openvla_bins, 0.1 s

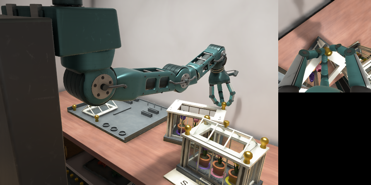R 381 48 1049, 20 97 12, -27 17 -95, 14, tips 0 -7 149, 21 12 153, -12 7 151. Base. Camera 573, 2 -94 -34

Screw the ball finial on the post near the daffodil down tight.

128 128 128 128 140 133 0 128 127 128 128 128 128 128 129 128 128 128 128
